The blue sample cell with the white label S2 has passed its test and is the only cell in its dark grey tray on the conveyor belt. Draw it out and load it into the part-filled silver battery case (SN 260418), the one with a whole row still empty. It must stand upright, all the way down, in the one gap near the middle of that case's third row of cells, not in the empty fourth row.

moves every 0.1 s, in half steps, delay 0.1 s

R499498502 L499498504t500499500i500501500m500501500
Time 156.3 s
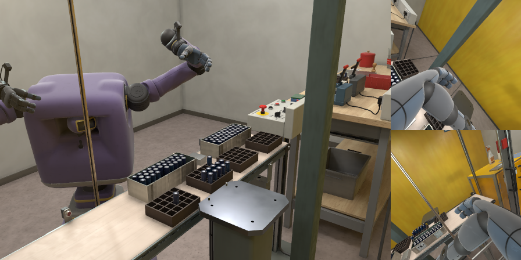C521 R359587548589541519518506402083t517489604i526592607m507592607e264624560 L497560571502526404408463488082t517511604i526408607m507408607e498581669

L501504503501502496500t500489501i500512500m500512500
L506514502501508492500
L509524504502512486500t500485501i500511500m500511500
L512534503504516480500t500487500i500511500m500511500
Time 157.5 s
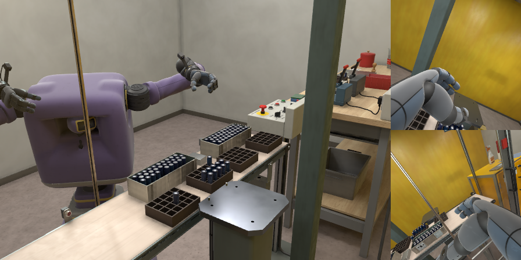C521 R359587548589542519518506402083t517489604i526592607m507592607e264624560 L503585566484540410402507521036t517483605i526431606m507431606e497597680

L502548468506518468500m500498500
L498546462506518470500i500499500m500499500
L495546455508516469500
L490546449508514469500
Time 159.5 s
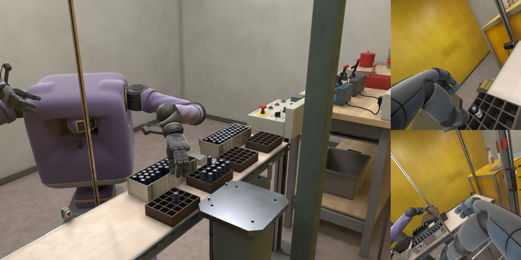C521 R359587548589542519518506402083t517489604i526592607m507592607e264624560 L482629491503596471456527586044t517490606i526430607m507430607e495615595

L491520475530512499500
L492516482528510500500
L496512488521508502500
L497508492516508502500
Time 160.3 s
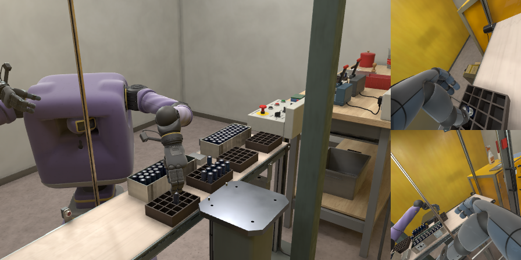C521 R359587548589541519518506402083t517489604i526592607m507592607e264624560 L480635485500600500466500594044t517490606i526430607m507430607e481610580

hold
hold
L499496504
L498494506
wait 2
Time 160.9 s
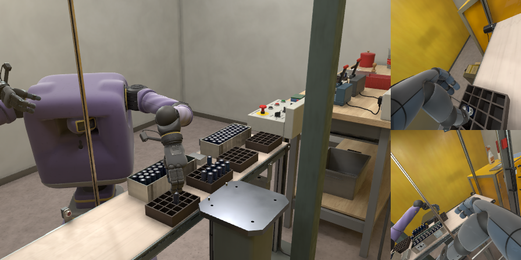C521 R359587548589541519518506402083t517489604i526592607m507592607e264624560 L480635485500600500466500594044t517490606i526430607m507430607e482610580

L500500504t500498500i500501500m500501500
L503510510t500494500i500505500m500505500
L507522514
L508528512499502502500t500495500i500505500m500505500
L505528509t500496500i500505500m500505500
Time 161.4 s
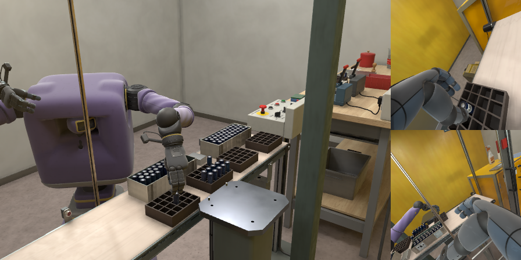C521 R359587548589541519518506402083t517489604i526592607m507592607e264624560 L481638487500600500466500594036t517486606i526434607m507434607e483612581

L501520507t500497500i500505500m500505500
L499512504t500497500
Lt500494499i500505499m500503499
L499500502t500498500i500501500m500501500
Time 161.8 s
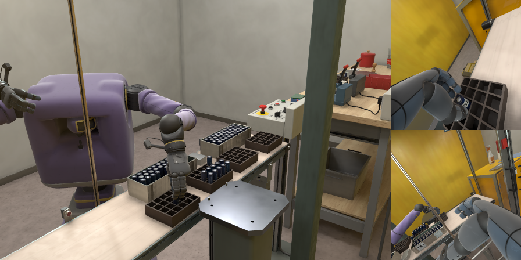C521 R359587548589542519518506402083t517489604i526592607m507592607e264624560 L481643488499600500467500594027t517482606i526439607m507439607e485614583

Lt500495499i500505499m500502499
Lt500501500i500499500m500499500
Lt499497500i500504500m500504500
hold
Lt500497500i500504500m500504500
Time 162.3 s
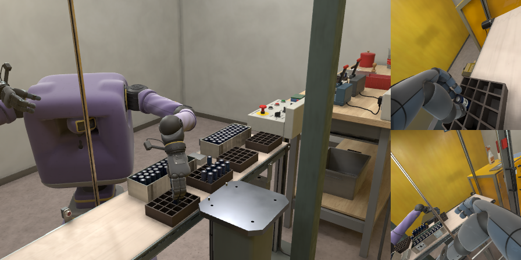C521 R359587548589541519518506402083t517489604i526592607m507592607e264624560 L481643487499600500467500594021t517478605i526442606m507442606e485615583

Lt500497500i500504500m500504500
Lt500497500i500504500m500504500
Lt500499500i500504500m500504500
Lt500502500i500499500m500505500
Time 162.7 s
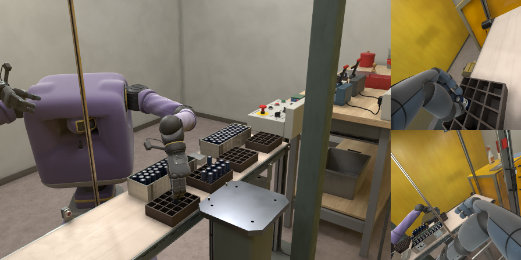C521 R359587548589541519518506402083t517489604i526592607m507592607e264624560 L481643487499600500467500594013t517475605i526447606m507447606e485615583

Lm500505500
Lm500505500
hold
Lm500505500
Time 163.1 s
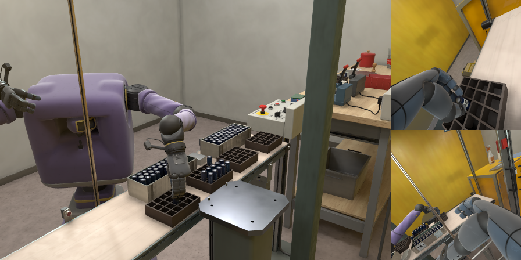C521 R359587548589541519518506402083t517489604i526592607m507592607e264624560 L481643487499600500467500594014t516477605i526448607m507448607e485614583

hold
Lt501498500i500501500m500501500
Lt501494499i500503499m500502499
Lt501493499i500504498
L499488502
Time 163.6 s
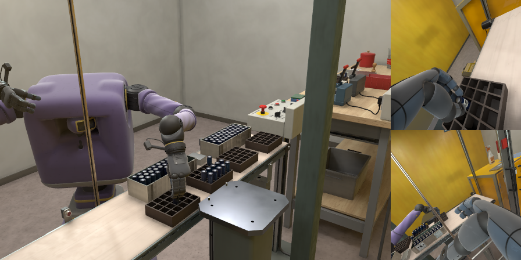C521 R359587548589541519518506402083t517489604i526592607m507592607e264624560 L481643487499600500467500594012t517476605i526449607m507449607e485614583

L499476502t500493499i500505498m500503499
L497460503t501492498i500506498
L499448504m500504499
L499436504t501491498i500507498
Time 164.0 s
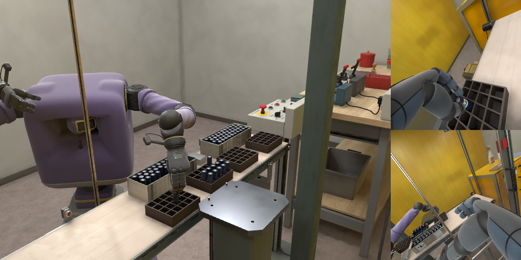C521 R359587548589541519518506402083t517489604i526592607m507592607e264624560 L481637487499600500467500594010t516475605i526449606m507449606e485612582

L496432509
L486440540501502498500
L475454572
L472472592
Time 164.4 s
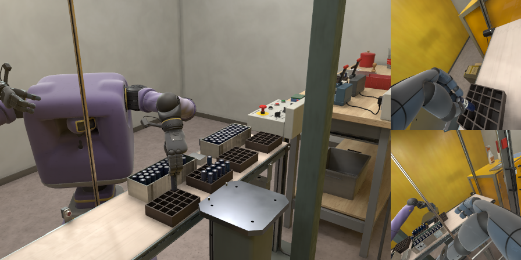C521 R358587547589541519518506402083t517489604i526592607m507592607e264624560 L479625493500600500467500595010t516476606i526450607m507450607e485607583

L469490598500502500500t501489497i500507497m500504498
L469498599t502488497i500508496
L467500599502502501500t502487496m500505498
L470500589502502501500
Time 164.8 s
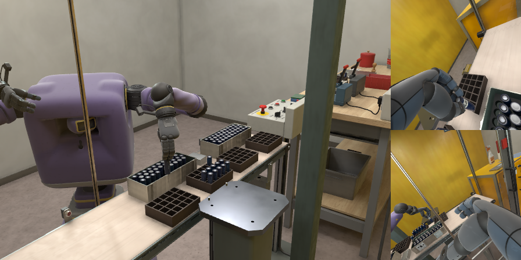C521 R359587548589541519518506402083t517489604i526592607m507592607e264624560 L472623513501600499468501595009t516475605i526450606m507450606e496608596

L475502574
L482508551502502501500
L489510532t501490497i500507497m500504498
L495506517t501491498i500506498m500503499
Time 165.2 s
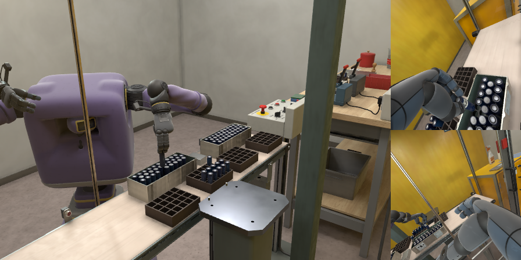C521 R359587548589541519518506402083t517489604i526592607m507592607e264624560 L468624527500600500470500595009t516475605i526450606m507450606e502609606

L497500507
Lt501491498
hold
hold
L500498500499500502500
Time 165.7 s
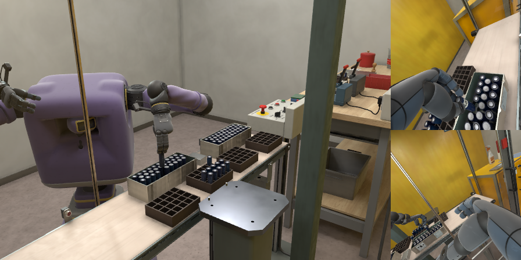C521 R359587548589541519518506402083t517489604i526592607m507592607e264624560 L467625528500600500470500595010t516475605i526450607m507450607e503609607

L500502496497500503500
L499508497
L499512502
L499520502
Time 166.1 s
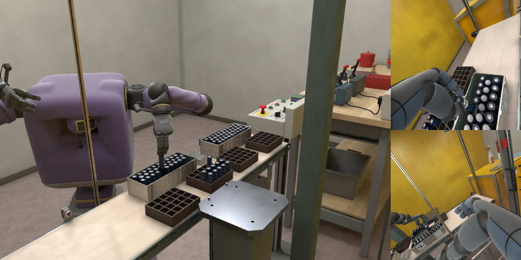C521 R359587548589542519518506402083t517489604i526592607m507592607e264624560 L467626527499600499470501595010t516475605i526450607m507450607e503610608

L499530502
L499536504
L499534504
L499526502
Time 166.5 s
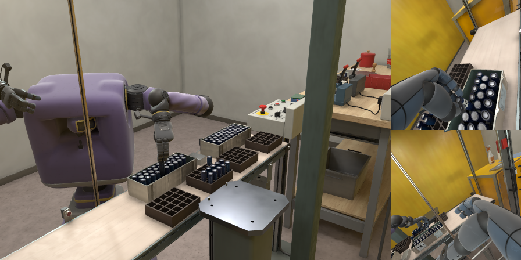C521 R359587548589542519518506402083t517489604i526592607m507592607e264624560 L467633528499600499470501595010t516475605i526450607m507450607e503612609

L499518502
L499508502
hold
hold
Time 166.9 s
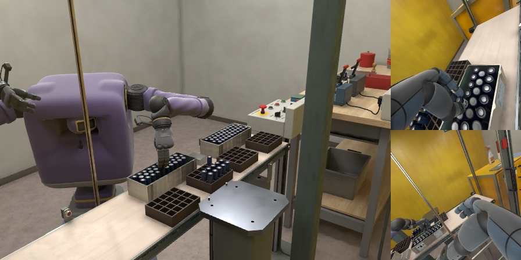C521 R359587548589542519518506402083t517489604i526592607m507592607e264624560 L467638527499600499470501595010t516475605i526450607m507450607e504614610

L499500502
L499504502
L499506502
L499506502
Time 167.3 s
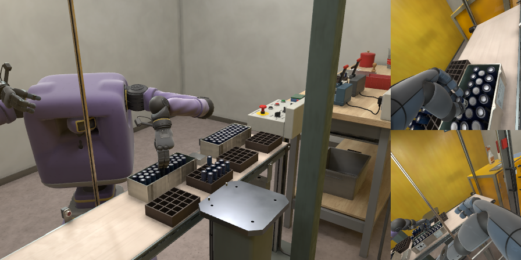C521 R359587548589542519518506402083t517489604i526592607m507592607e264624560 L467639527499600499470501595010t516475605i526450607m507450607e504614610

L499508502
L499508504
L499504504
hold
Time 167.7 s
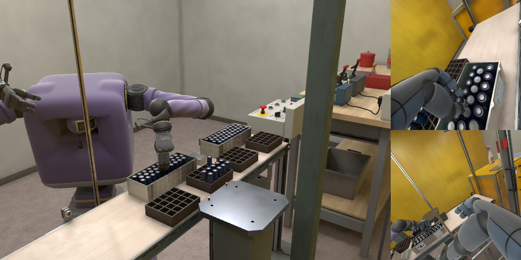C521 R359587548589542519518506402083t517489604i526592607m507592607e264624560 L467641528499600499470501595010t516475605i526450607m507450607e504615611

hold
L499500502t501496499i500503498m500502499
Lt500501500i500501500m500501500
Lt500502500i500498500m500498500
Lt500504500i500496500m500496500
Lt500508500i500488499m500491499
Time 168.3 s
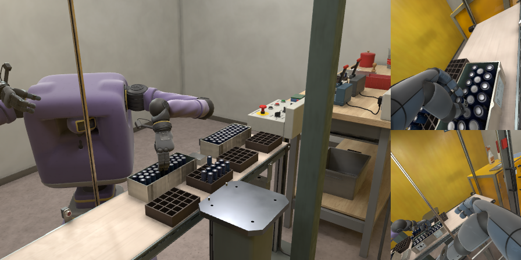C521 R359587548589541519518506402083t517489604i526592607m507592607e264624560 L467641528499600499470501595013t516477605i526449607m507449607e504615611

Lt501509500i500488499m500489499
Lt501508500i500492500m500493500
Lt501507500i500498500m500498500
L499492502
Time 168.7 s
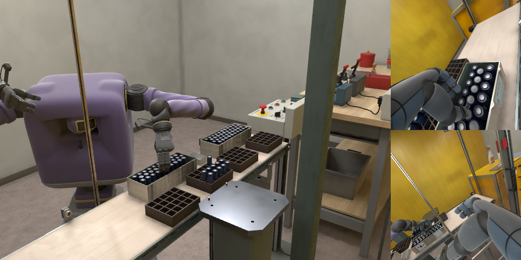C521 R359587548589541519518506402083t517489604i526592607m507592607e264624560 L467641527499600499470501595030t517484605i526438606m507438606e504615611

L499474502498500499500m500501500
L499456502491500496500t500498500
L499448504479500494500t500494500
L499444502470500490500
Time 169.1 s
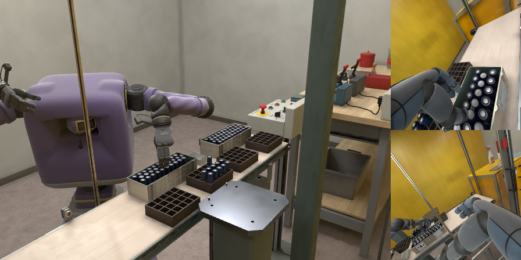C521 R359587548589541519518506402083t517489604i526592607m507592607e264624560 L468635527501600494470506595032t517486605i526438606m507438606e504614611

L500442500466500488500
L501440496465500490500
L500442494465500490500
L500444494465500490500
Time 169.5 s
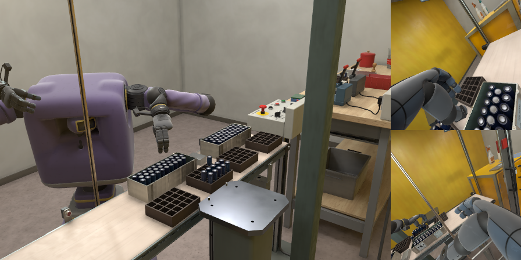C521 R359587548589542519518506402083t517489604i526592607m507592607e264624560 L468622526509595469471532590028t517482605i526438606m507438606e506612615

L501446492465500490500
L502456490471500491500
L503468493479500494500
L501478496487500495500
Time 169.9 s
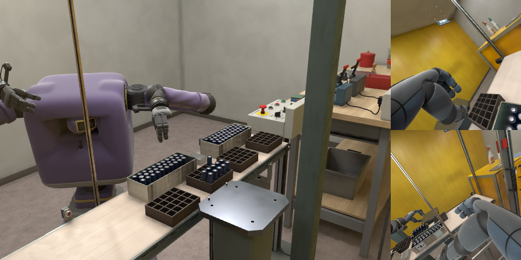C521 R359587548589542519518506402083t517489604i526592607m507592607e264624560 L469612523515584448475554580027t517482605i526438606m507438606e506612617

L500488500494500498500
hold
hold
hold
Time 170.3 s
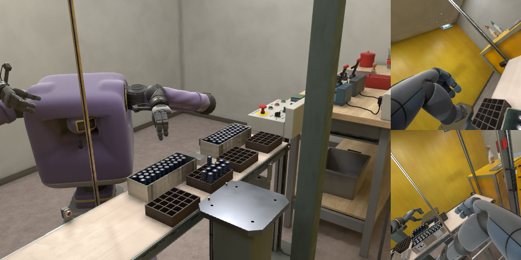C521 R359587548589542519518506402083t517489604i526592607m507592607e264624560 L469610522516582445476558578027t517482605i526438606m507438606e506612617

hold
hold
hold
hold
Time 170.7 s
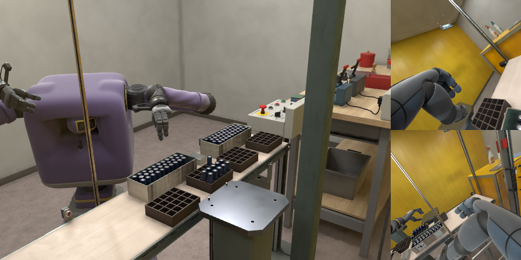C521 R359587548589542519518506402083t517489604i526592607m507592607e264624560 L469610522516582445476558578027t517482605i526438606m507438606e506612617

hold
hold
hold
hold
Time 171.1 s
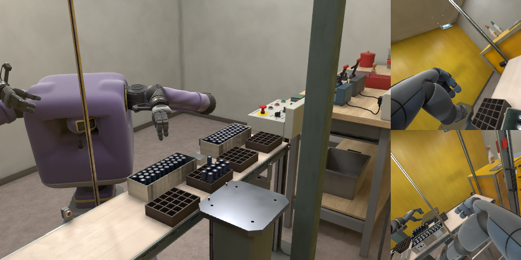C521 R359587548589542519518506402083t517489604i526592607m507592607e264624560 L469610522516582445476558578027t517482605i526438606m507438606e506612617

done
